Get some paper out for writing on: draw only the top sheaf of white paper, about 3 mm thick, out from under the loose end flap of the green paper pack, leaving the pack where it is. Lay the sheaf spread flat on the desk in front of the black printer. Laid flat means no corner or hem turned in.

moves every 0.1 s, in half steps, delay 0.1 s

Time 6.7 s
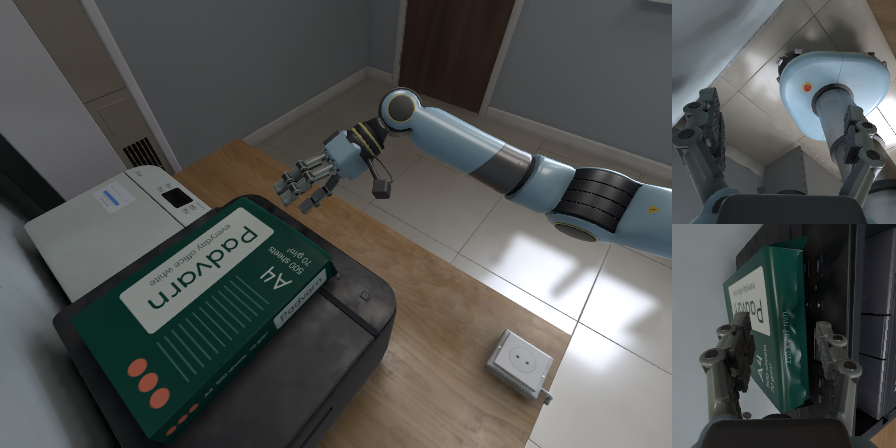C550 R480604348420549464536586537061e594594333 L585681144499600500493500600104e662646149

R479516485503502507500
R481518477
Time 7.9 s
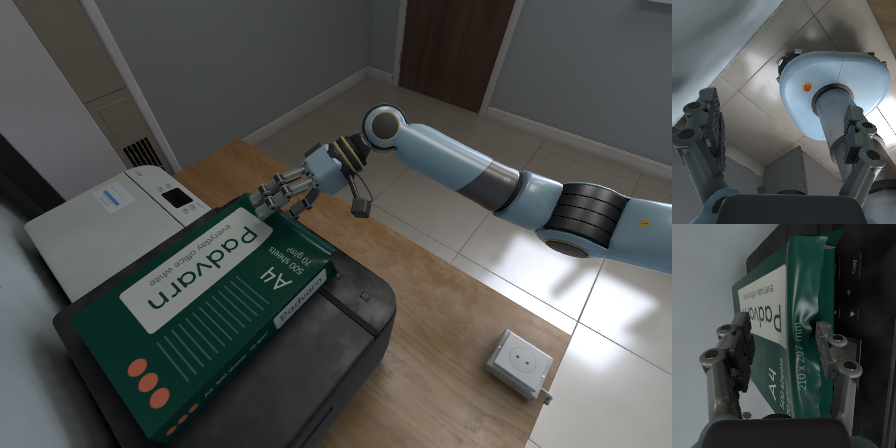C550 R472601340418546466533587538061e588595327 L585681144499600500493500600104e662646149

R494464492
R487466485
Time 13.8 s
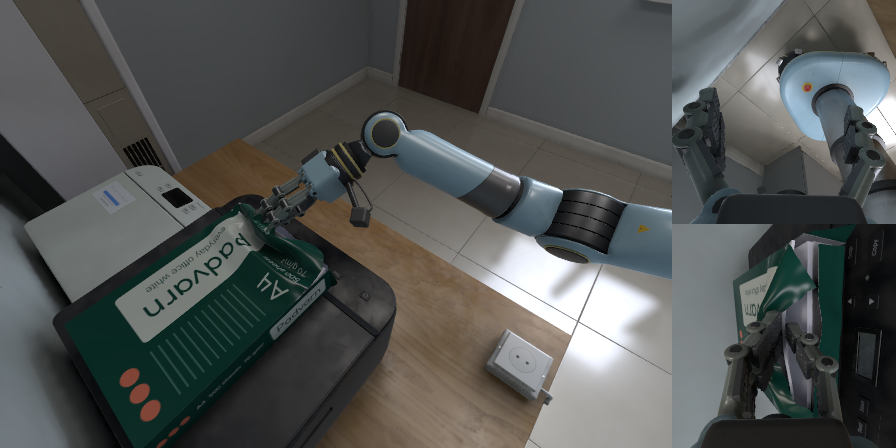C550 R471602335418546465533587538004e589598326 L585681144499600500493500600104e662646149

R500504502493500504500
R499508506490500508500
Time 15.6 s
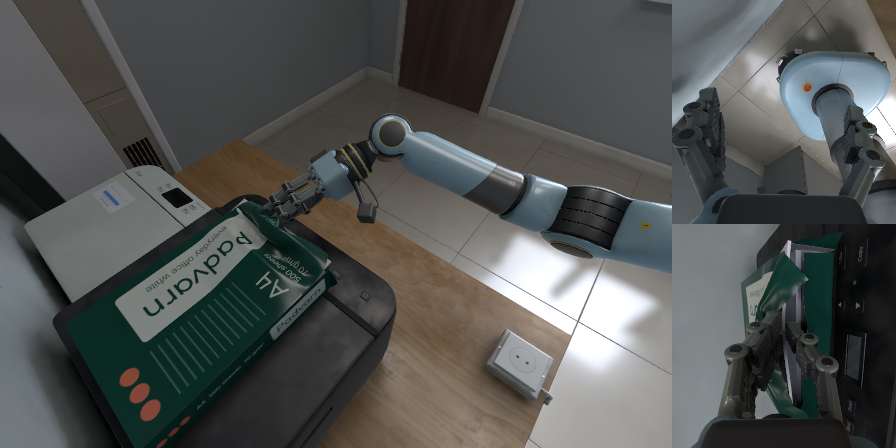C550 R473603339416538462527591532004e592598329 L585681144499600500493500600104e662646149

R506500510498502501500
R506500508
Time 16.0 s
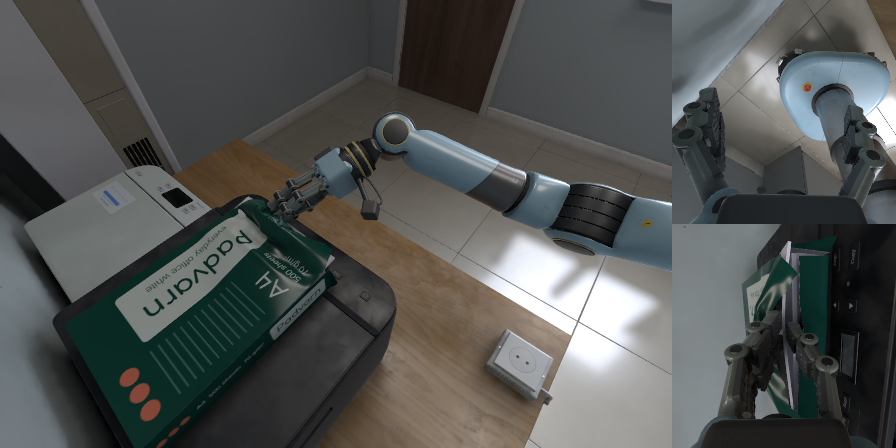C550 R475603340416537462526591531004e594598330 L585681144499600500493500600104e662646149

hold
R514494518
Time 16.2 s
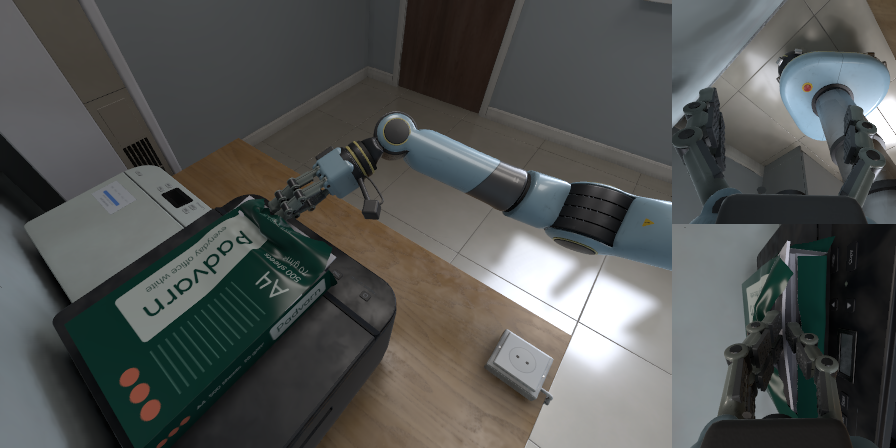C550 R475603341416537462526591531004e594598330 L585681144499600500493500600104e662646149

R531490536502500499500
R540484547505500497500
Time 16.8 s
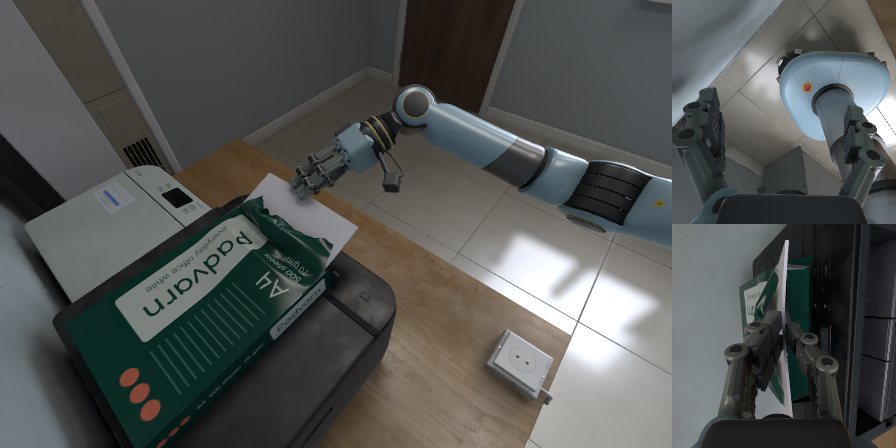C550 R486597353417543464530588536004e602591339 L585681144499600500493500600104e662646149

R545440552513502489500
R544432549513504489500
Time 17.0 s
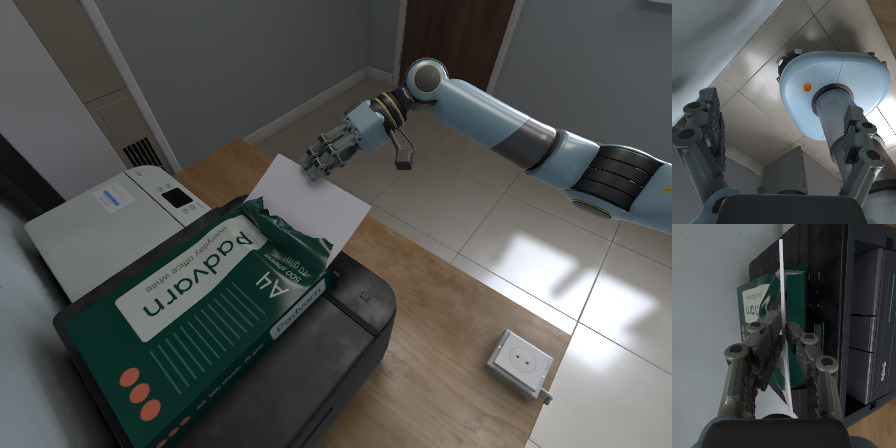C550 R491591359419548466534585540004e604586342 L585681144499600500493500600104e662646149

R542424547513504489500
R539424544513506489500
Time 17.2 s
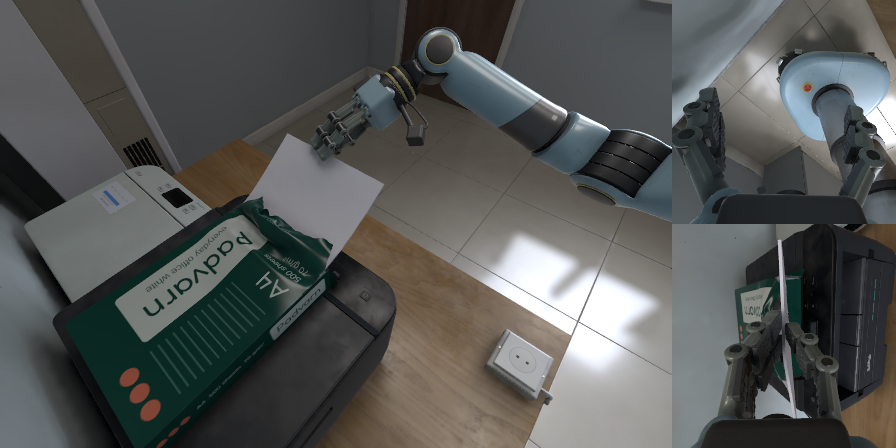C550 R496583365421553469538582543004e603581343 L585681144499600500493500600104e662646149

R537424542513510489500
R534424541511520488500
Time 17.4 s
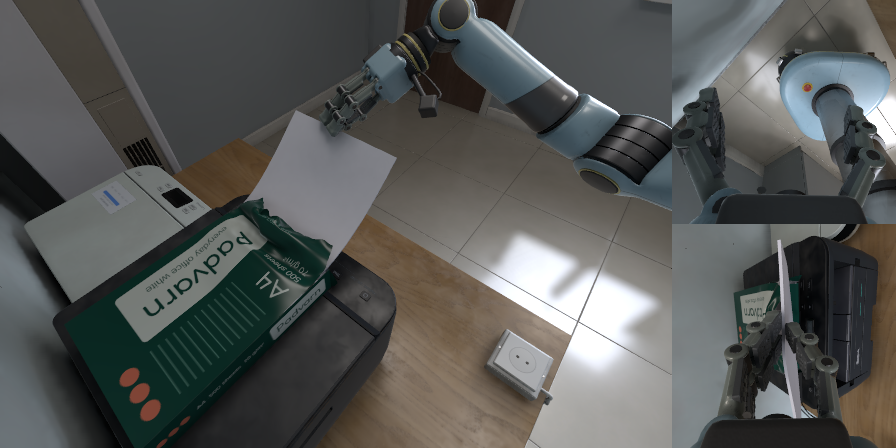C550 R499577368422557473541579546004e603579344 L585681144499600500493500600104e662646149

R531426542509530488500
R524446539508534492500
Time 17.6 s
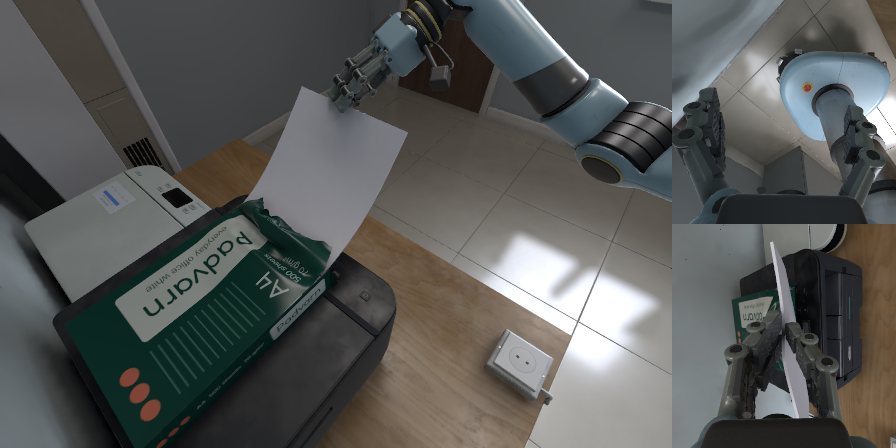C550 R503567374423562483550574545004e601573344 L585681144499600500493500600104e662646149

R519474533505534495500
R515494530503534497500
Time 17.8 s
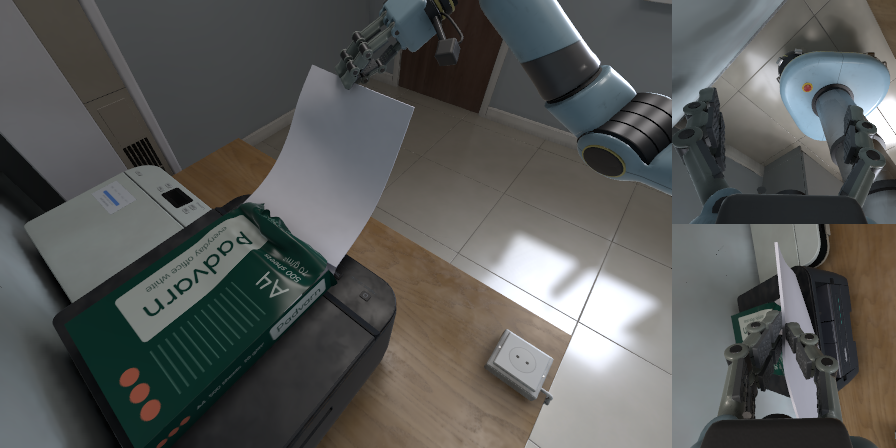C550 R506562378424564494557571540004e603572345 L585681144499600500493500600104e662646149

R514500528501534496500
R511504523501534496500
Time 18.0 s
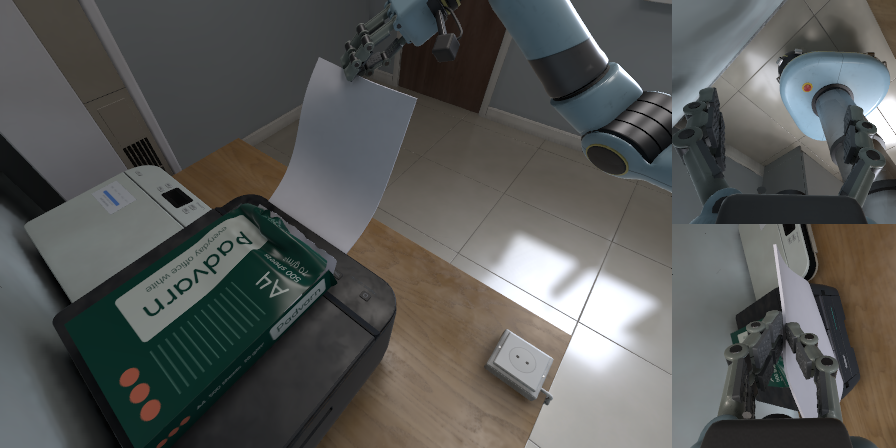C550 R507563382425566505563570533004e605573346 L585681144499600500493500600104e662646149

R509506521500534498500
R506510518500532498500
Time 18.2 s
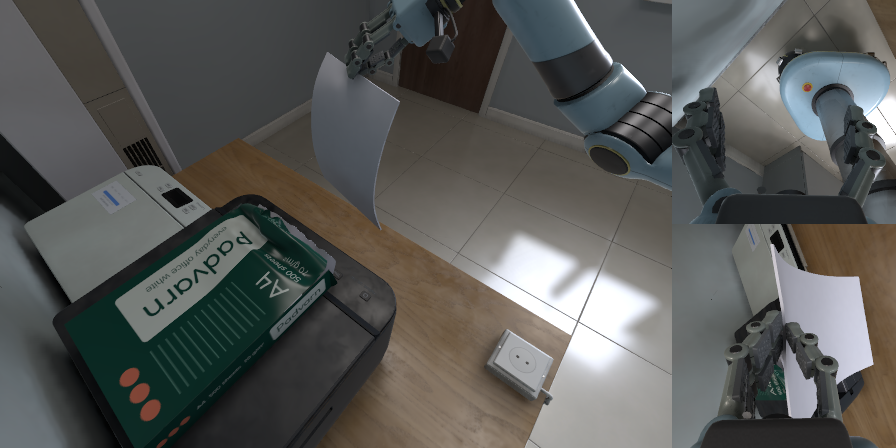C550 R508563384427567515568569525004e606574346 L585681144499600500493500600104e662646149

R503510515500532498500
R496512509500534500500
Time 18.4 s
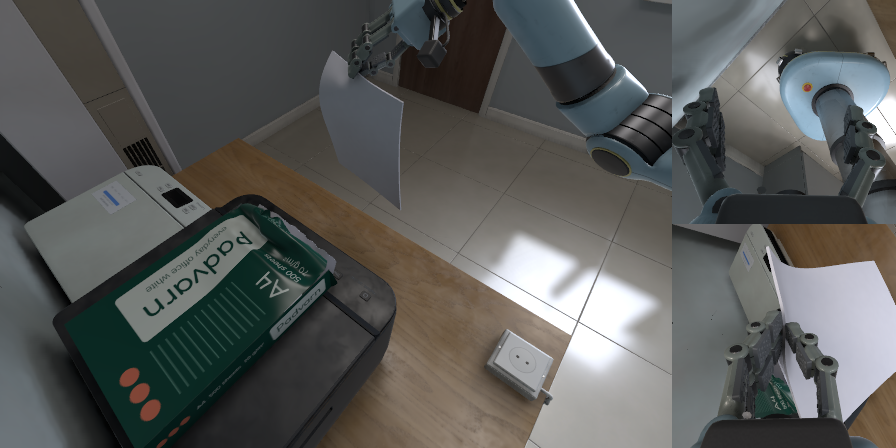C550 R509564386430567524571569517004e606575346 L585681144499600500493500600104e662646149

R492516506500534500500
R491520504500536500500
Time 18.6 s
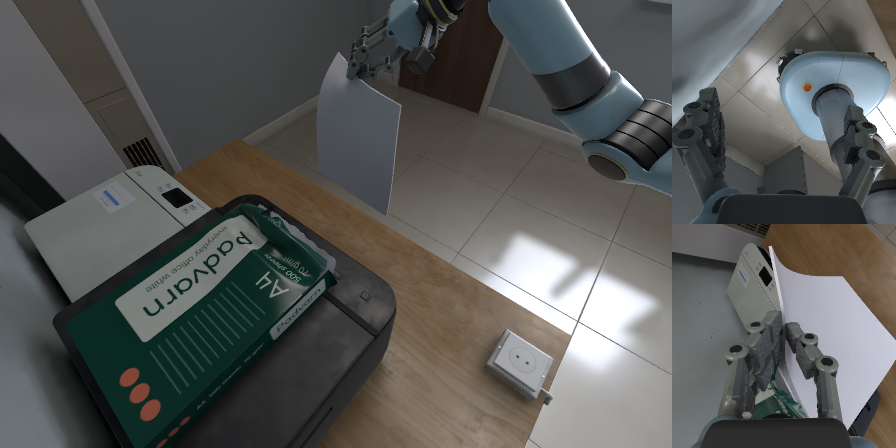C550 R508566387433567533572569507004e604577344 L585681144499600500493500600104e662646149

R489526502500536500500
R487532501500538500500
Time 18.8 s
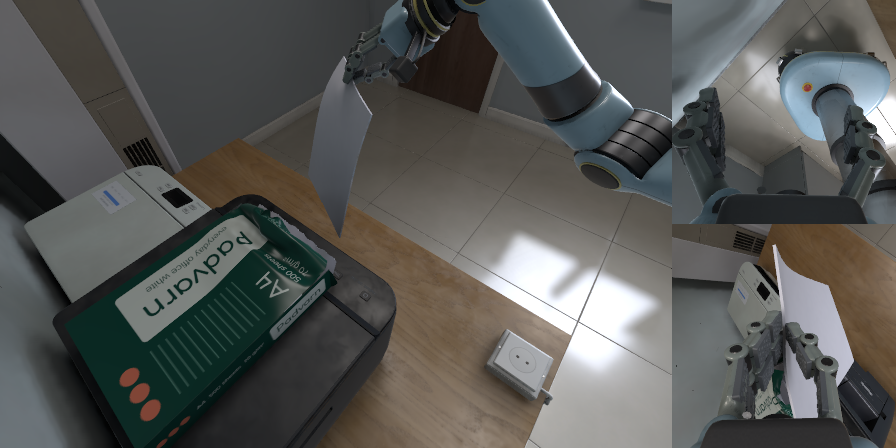C550 R507569388438567541573569497004e600580342 L585681144499600500493500600104e662646149

R487536503500538500500
R487540503500538500500
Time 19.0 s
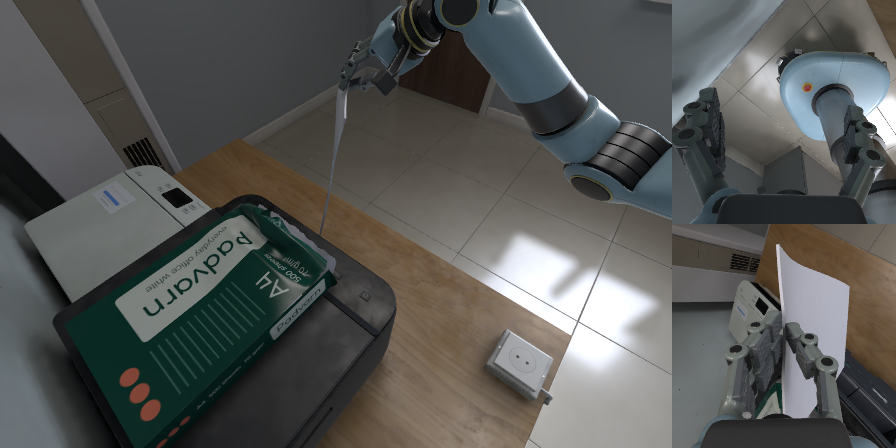C550 R506571388443567548572569490004e598582340 L585681144499600500493500600104e662646149

R487544501500536500500
R488550499500534500500
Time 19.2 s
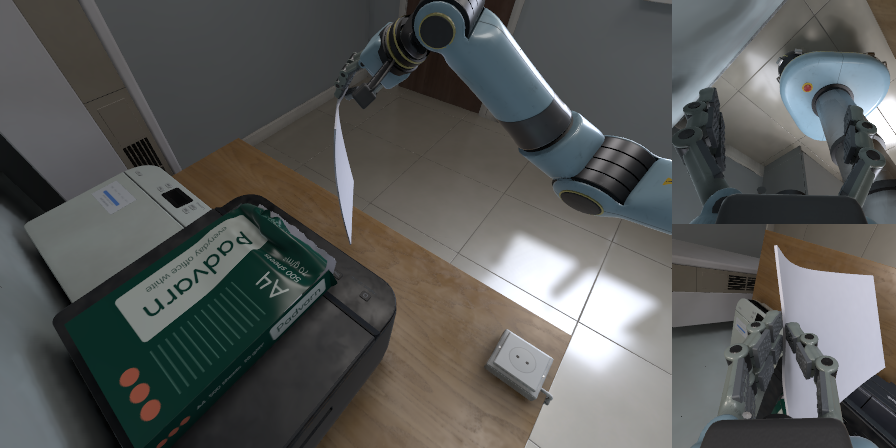C550 R504577389452567557569569477004e591586334 L585681144499600500493500600104e662646149

R488552497500534500500
R489554495500530498500
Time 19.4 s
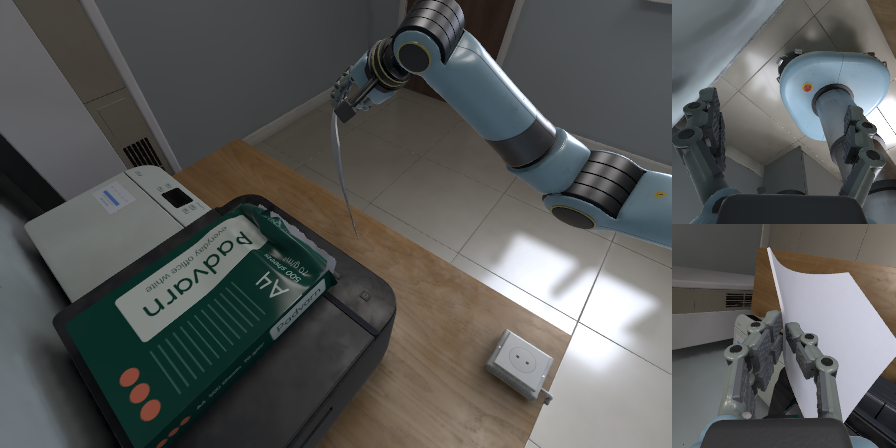C550 R503583389460567562565569468004e587588330 L585681144499600500493500600104e662646149

R491556496500526500500
R493564494500524500500
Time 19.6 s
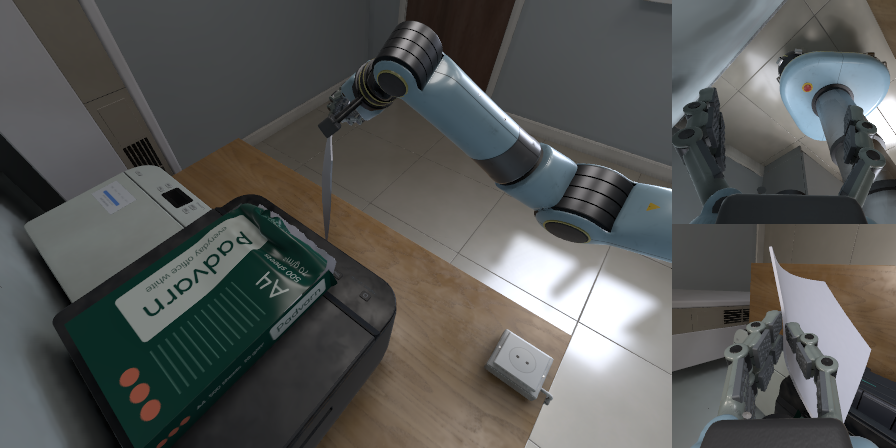C550 R501589388467567566562568461004e584591326 L585681144499600500493500600104e662646149

R498570491500522500500
R504576484500516500500
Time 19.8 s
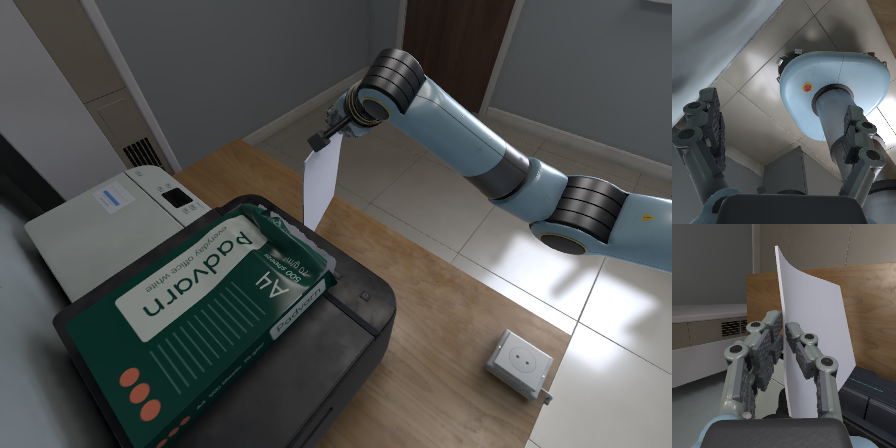C550 R501594388472567568559568457004e584592325 L585681144499600500493500600104e662646149

R513578478500512500500
R530564470501504502500
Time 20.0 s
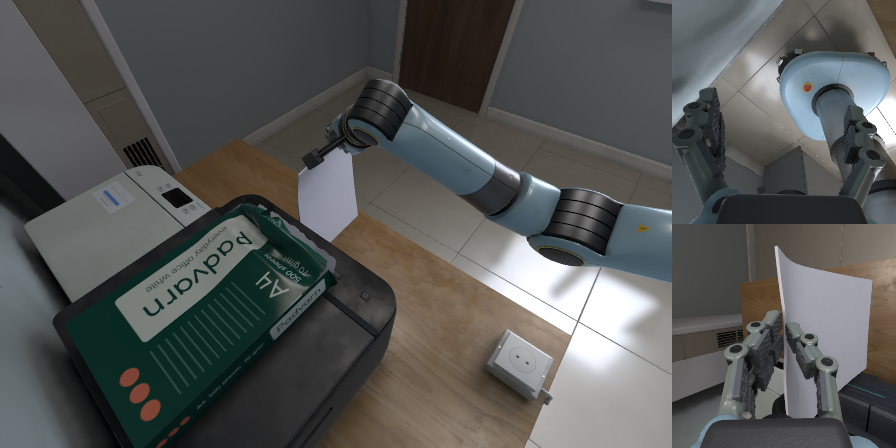C550 R501605386477567571556568453004e585598322 L585681144499600500493500600104e662646149

R544548461501498504500
R560540455501496504500
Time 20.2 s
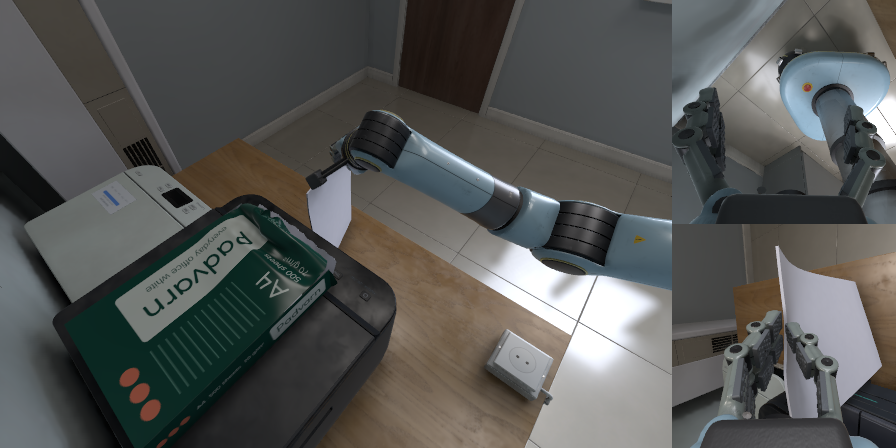C550 R505611382477566572554570454004e593604325 L585681144499600500493500600104e662646149

R567542452501494502500
R571542459503492503500
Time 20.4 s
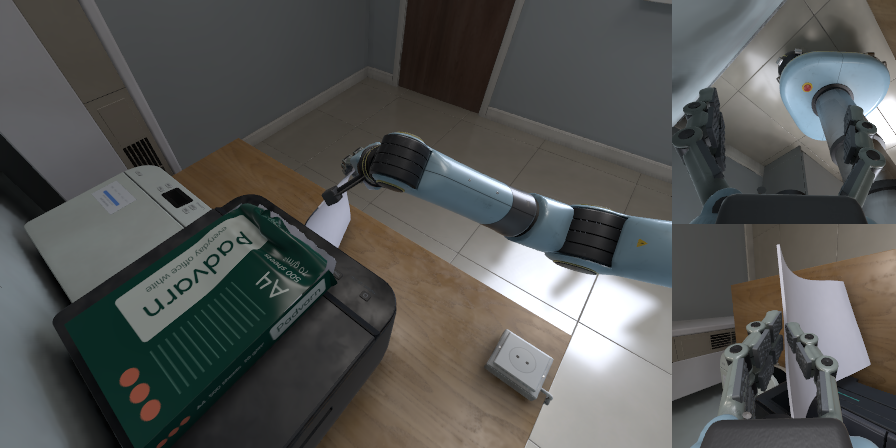C550 R510615379475565572554571455004e598607327 L585681144499600500493500600104e662646149

R576544467503492505500
R575550468501494504500
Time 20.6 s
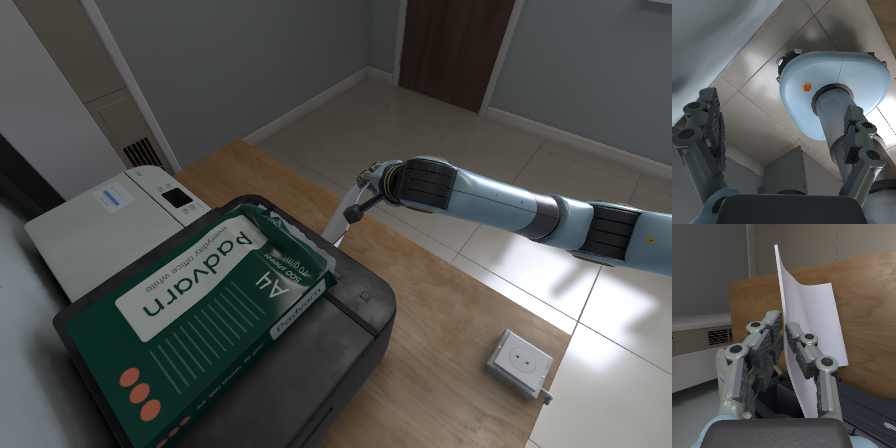C550 R520621373471562573554574459004e616607336 L585681144499600500493500600104e662646149

R569556469501496504500
R563562470503496505500
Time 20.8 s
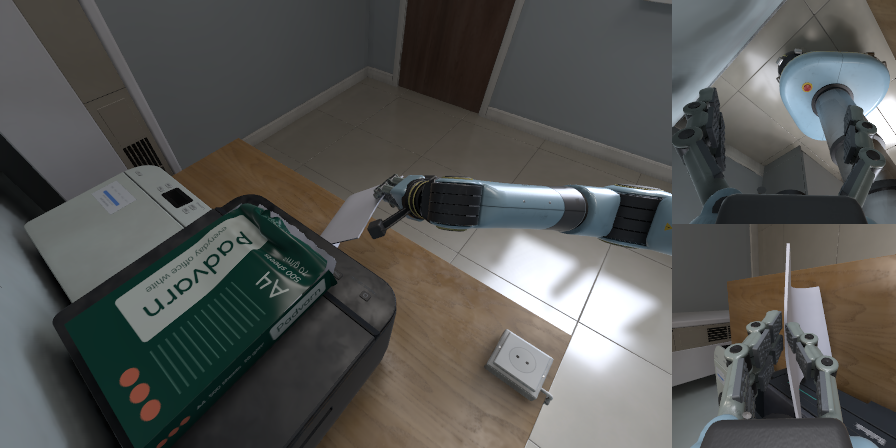C550 R528626370468561573553575461004e626603342 L585681144499600500493500600104e662646149

R559568469503498505500
R553572467501498504500
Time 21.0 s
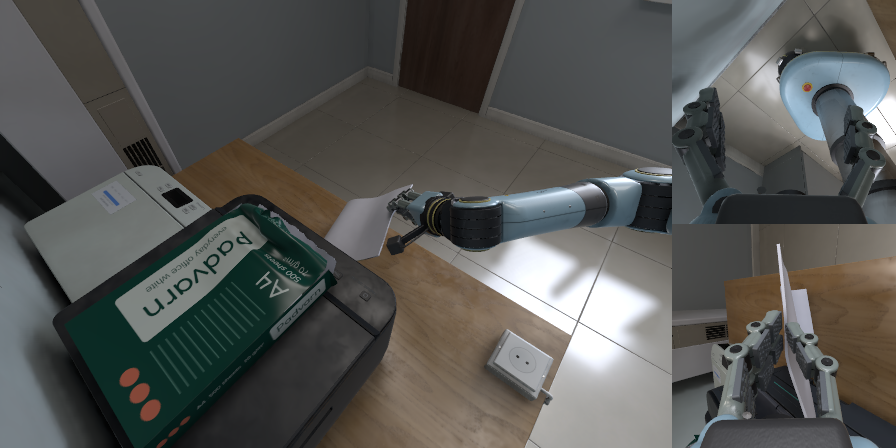C550 R534633366465558573552577463004e633601344 L585681144499600500493500600104e662646149

R547574466501500504500
R543576467503500505500
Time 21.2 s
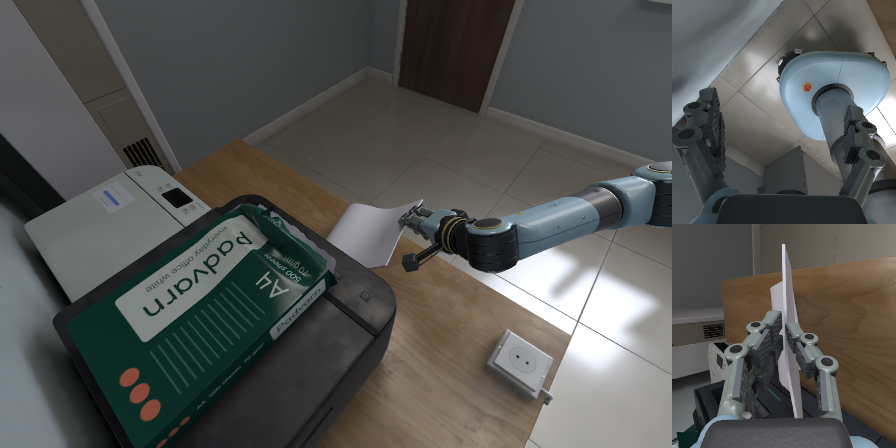C550 R540641363464557573551578464004e638604343 L585681144499600500493500600104e662646149

R539578466503500505500
R536578468503500505500
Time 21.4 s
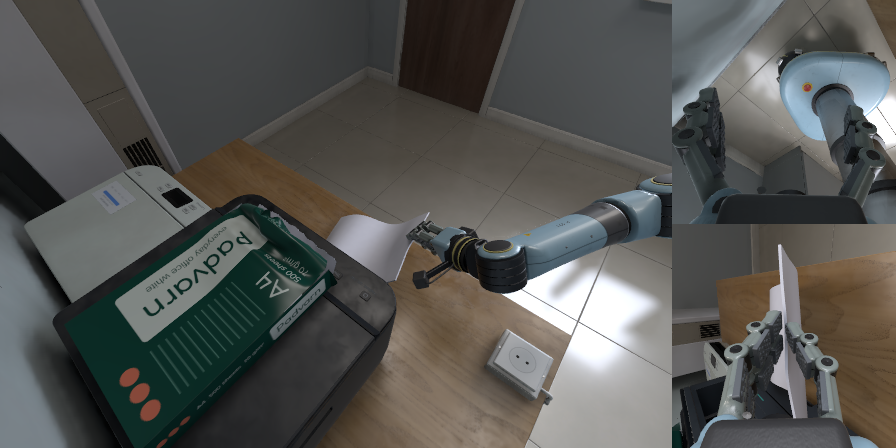C550 R544650359463556574549580465004e643611338 L585681144499600500493500600104e662646149

R532574469503502505500
R523572464503506503500
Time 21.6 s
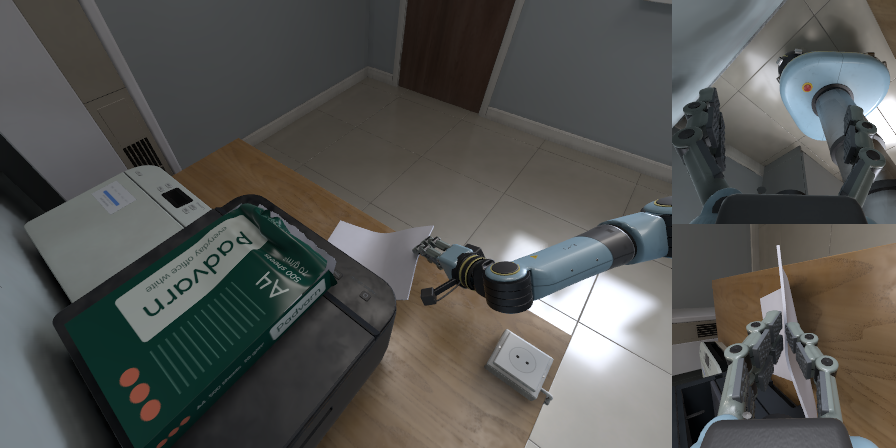C550 R548659356462554575548581466004e647619332 L585681144499600500493500600104e662646149

R514570458501508502500
R507560461501508502500
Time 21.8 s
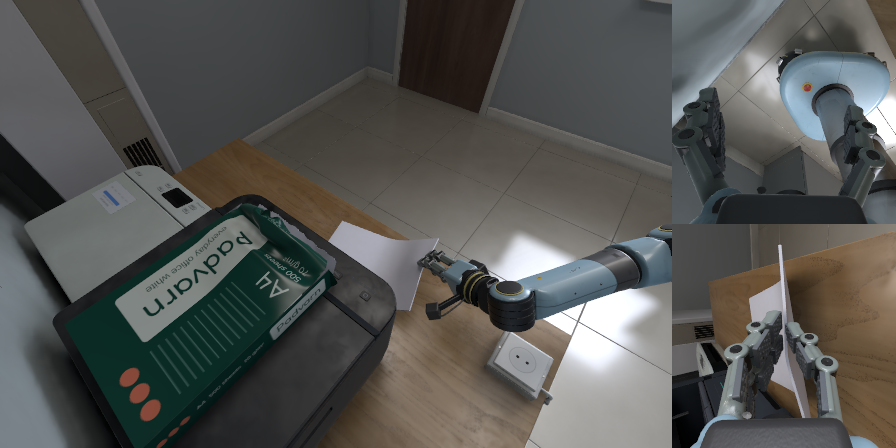C550 R551666352464553576546581465004e649628322 L585681144499600500493500600104e662646149

R504548466501508502500
R500534473500508500500
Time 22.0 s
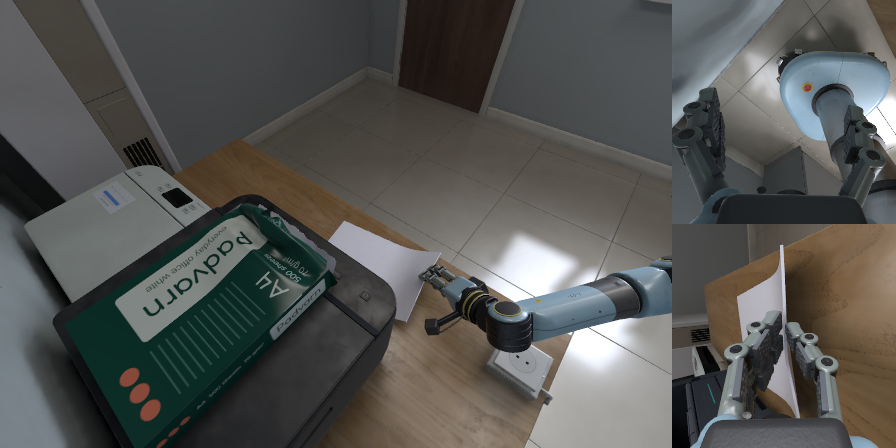C550 R551671349465553577545582464004e649631317 L585681144499600500493500600104e662646149

R499526479498508500500
R498512489
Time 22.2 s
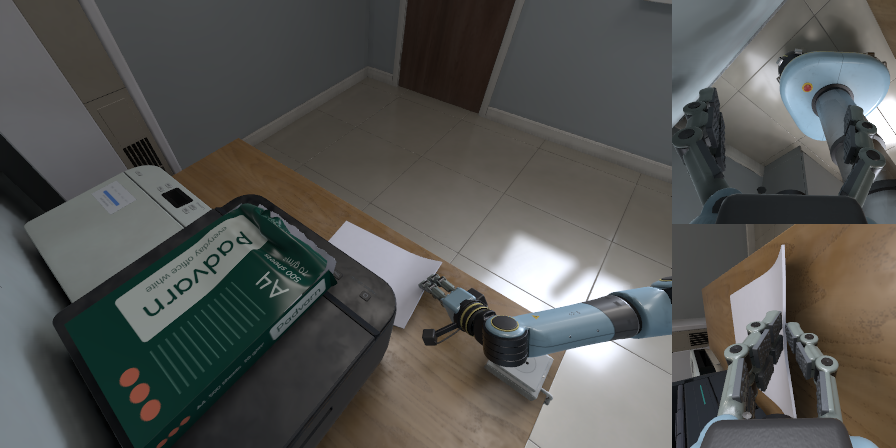C550 R551675346468552579544582463004e648635311 L585681144499600500493500600104e662646149

R501504496
hold
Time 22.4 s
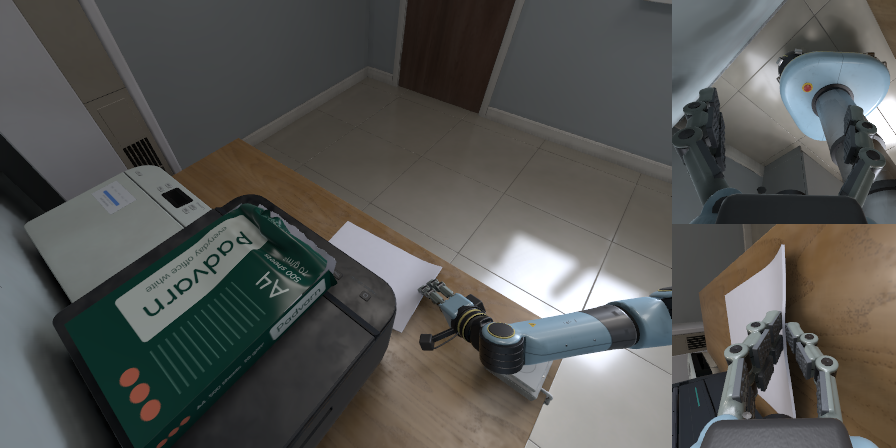C550 R551677344469553579543582462004e647637308 L585681144499600500493500600104e662646149

hold
R500492500499500498518
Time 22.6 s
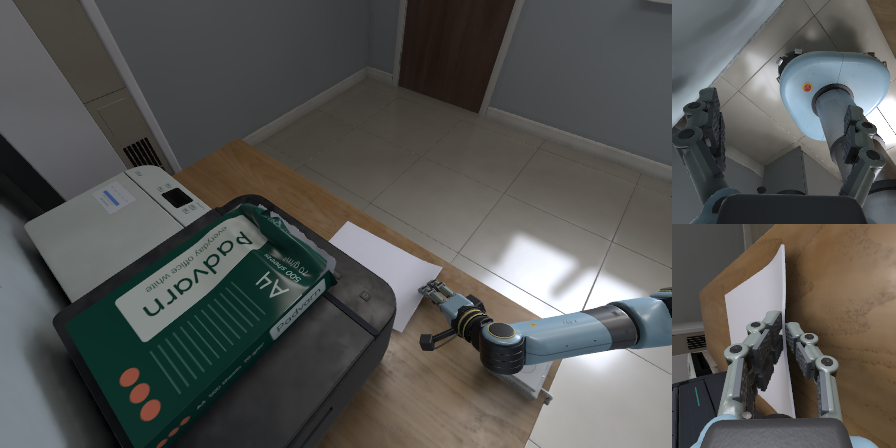C550 R551677344469553579543582462004e647637308 L585681144499600500493500600104e662646149

R505484497497500495529
R515474489494500492500
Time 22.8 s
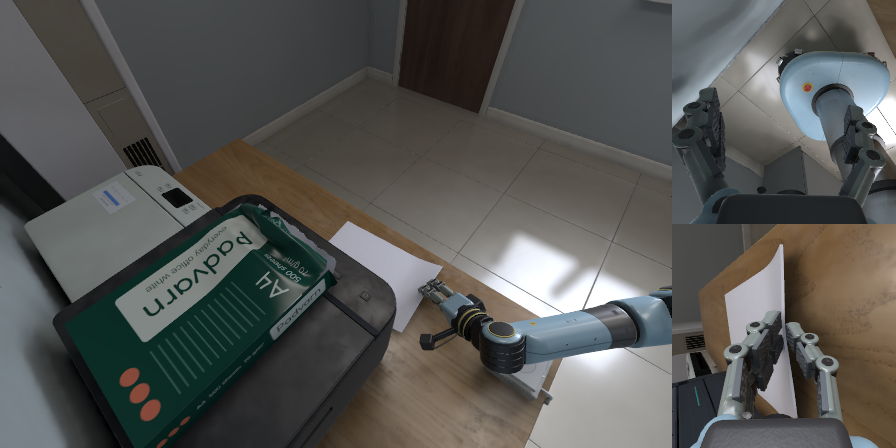C550 R552676344470554578544581461012e647636309 L585681144499600500493500600104e662646149

R523464483492500492535
R519436490494500492500
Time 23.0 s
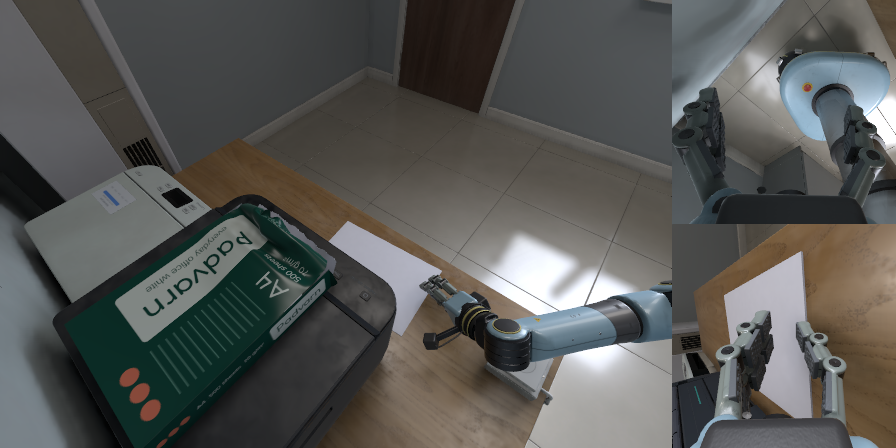C550 R554672342471558577547578459038e648634312 L585681144499600500493500600104e662646149

R507406506496500493522
R492392519
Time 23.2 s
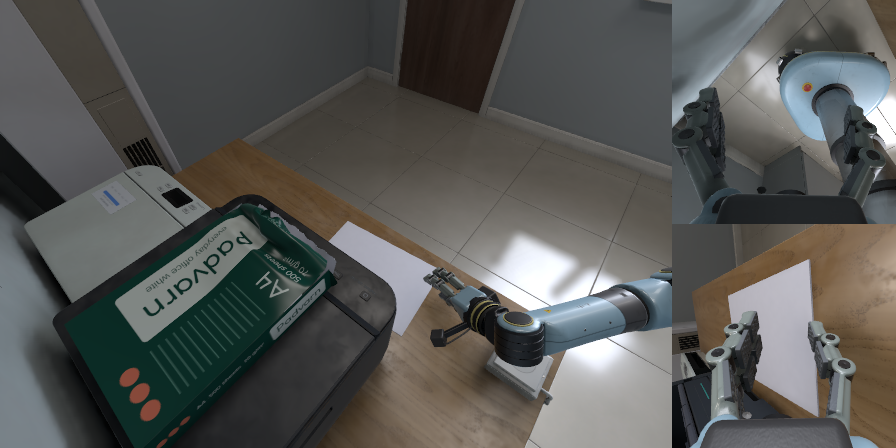C550 R555662342473560575549576458053e647629320 L585681144499600500493500600104e662646149

R480398522
R486436515
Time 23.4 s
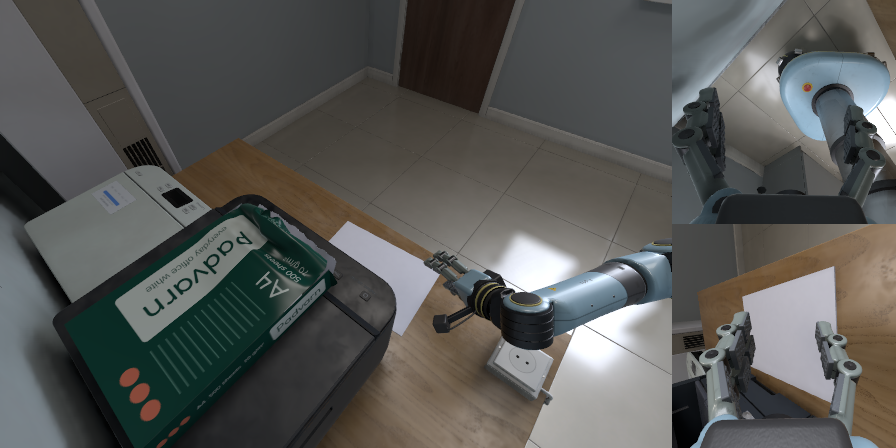C550 R553651345473560575549576457060e643622328 L585681144499600500493500600104e662646149

R495476505500502500500
hold
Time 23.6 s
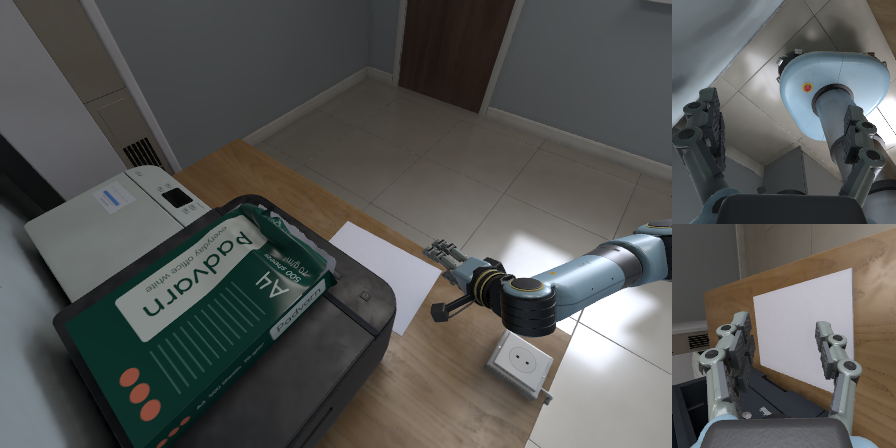C550 R552648345473560575549576457060e642620330 L585681144499600500493500600104e662646149

hold
hold
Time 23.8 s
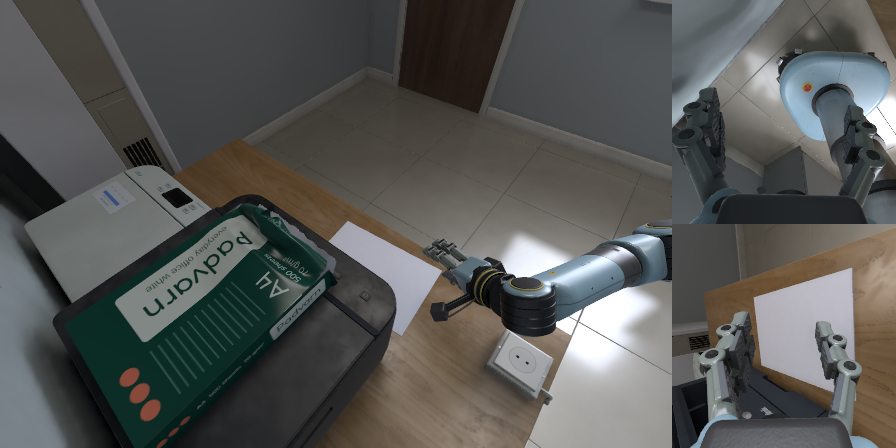C550 R552648345473560575549576457060e642620330 L585681144499600500493500600104e662646149

hold
hold
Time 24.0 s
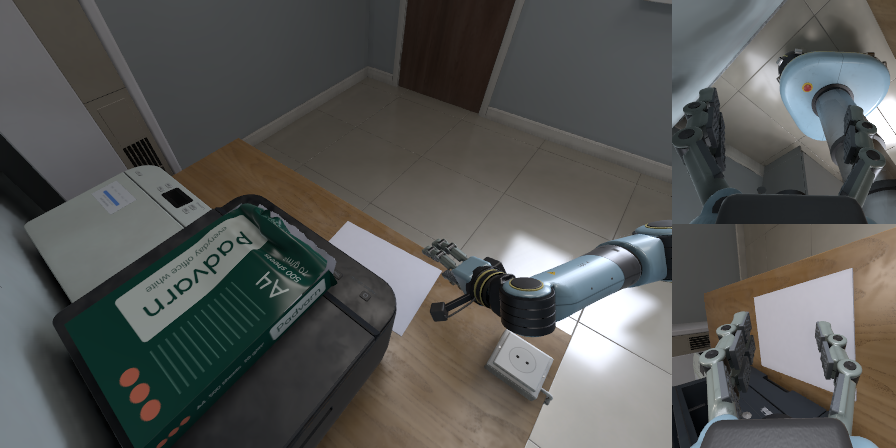C550 R552648345473560575549576457060e642621330 L585681144499600500493500600104e662646149

hold
hold
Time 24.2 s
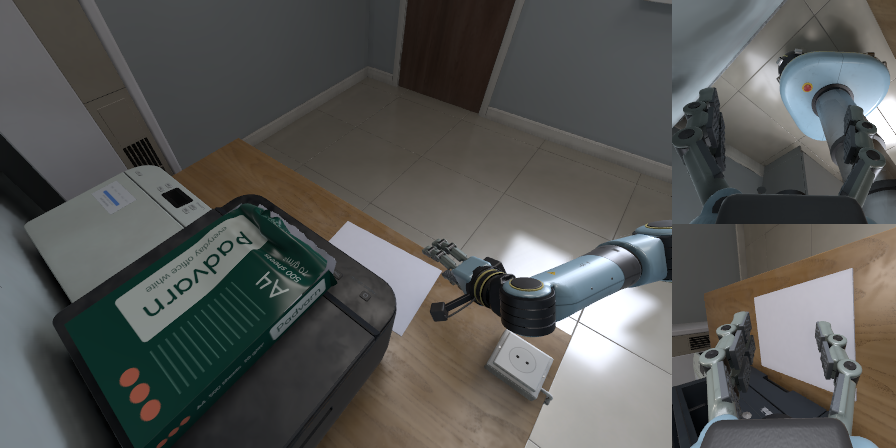C550 R552648345473560575549576457060e642621330 L585681144499600500493500600104e662646149

hold
hold
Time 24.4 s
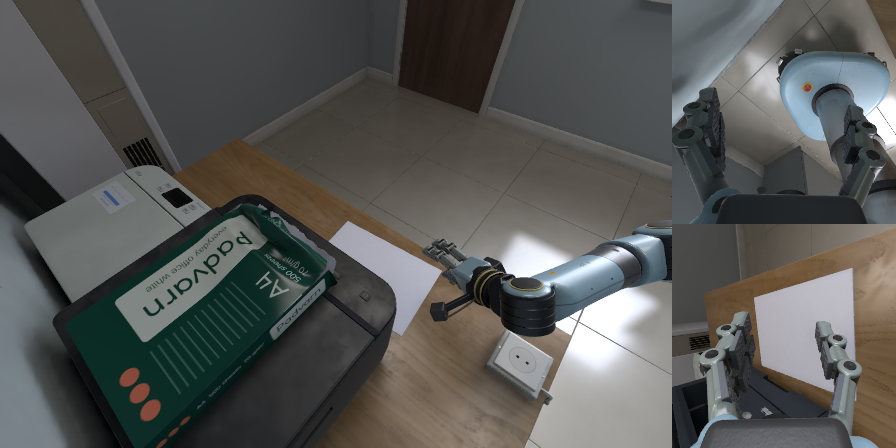C550 R552648345473560575549576457060e642621330 L585681144499600500493500600104e662646149

done
